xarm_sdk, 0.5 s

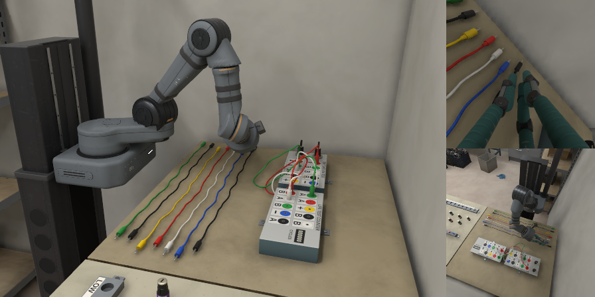R 454 263 867, 2 86 -50, 0 50 86, 14. Base. Camera 670 -971 1340, -23 90 -36, 97 25 1
arm.set_servo_cartesian([454.5, 263.4, 866.7, 120.3, 0.3, 179.1])
arm.set_gripper_position(94)
base.move(0.0, 0.0, 0.0)

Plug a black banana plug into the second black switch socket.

arm.set_servo_cartesian([450.5, 299.9, 844.2, 120.1, 0.2, 180.1])
